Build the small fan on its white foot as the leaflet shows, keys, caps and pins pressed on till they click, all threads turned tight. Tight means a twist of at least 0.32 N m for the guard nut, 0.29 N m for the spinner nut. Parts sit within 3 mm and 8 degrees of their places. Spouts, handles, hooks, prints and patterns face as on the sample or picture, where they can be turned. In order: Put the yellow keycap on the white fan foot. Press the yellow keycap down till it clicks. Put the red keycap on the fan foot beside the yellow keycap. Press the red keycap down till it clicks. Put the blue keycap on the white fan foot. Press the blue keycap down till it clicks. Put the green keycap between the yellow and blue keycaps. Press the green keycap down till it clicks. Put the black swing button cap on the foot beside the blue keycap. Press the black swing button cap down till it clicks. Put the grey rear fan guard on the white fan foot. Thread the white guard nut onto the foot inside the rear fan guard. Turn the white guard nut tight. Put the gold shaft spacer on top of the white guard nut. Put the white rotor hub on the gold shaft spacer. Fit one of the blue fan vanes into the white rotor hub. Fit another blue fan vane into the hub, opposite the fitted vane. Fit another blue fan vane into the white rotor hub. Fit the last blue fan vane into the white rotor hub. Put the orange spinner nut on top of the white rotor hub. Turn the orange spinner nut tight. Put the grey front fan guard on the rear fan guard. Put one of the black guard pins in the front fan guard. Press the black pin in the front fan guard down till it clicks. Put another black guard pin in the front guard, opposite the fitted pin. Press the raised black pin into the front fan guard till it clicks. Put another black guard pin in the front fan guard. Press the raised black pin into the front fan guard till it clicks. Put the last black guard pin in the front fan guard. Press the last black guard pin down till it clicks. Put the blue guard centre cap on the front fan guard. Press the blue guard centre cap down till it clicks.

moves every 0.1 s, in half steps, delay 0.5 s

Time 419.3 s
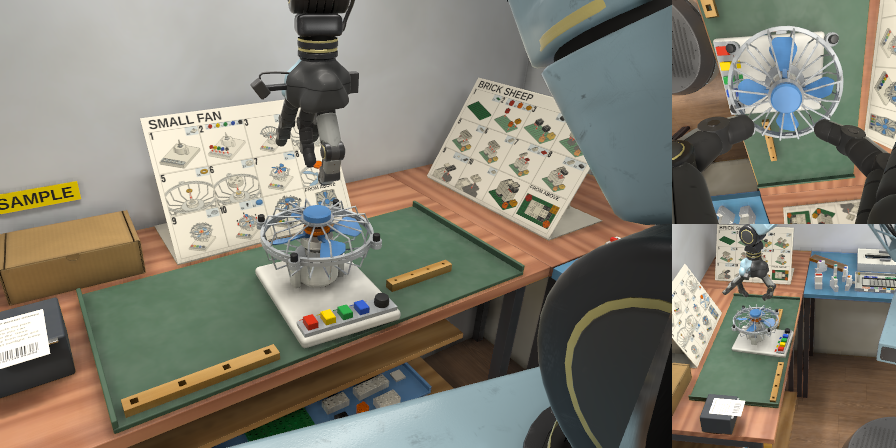C528 R495579449500600501467499595061t500458667i530623659m500541670r470625657e513438358

R501500498
hold
hold
hold
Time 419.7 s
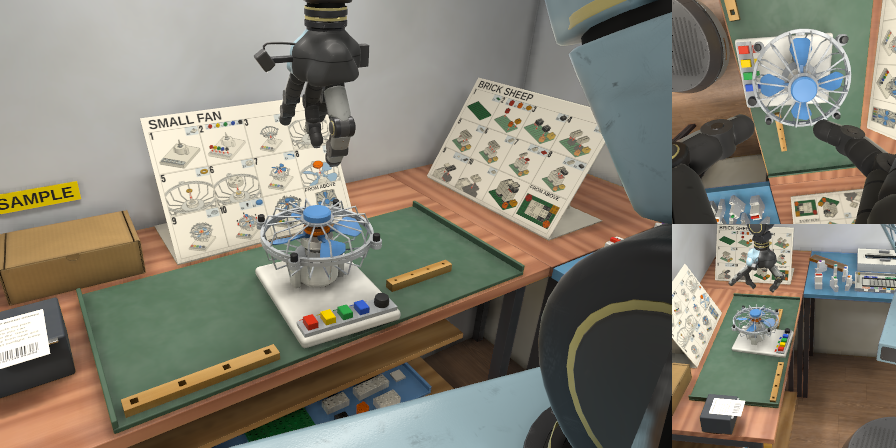C528 R498570441500600501468499595059t500458667i530625657m500540669r470625657e518432348

hold
hold
hold
hold
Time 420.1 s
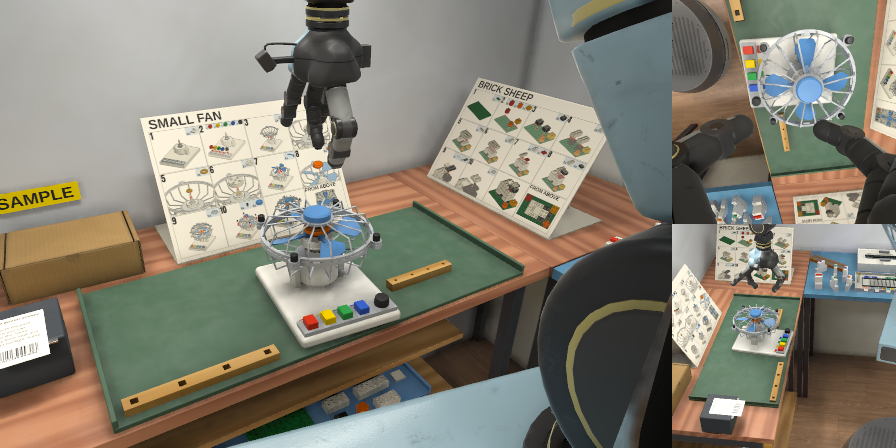C528 R499570439500600500468500595060t500457667i530625657m500540669r470625657e518431347

hold
hold
hold
hold
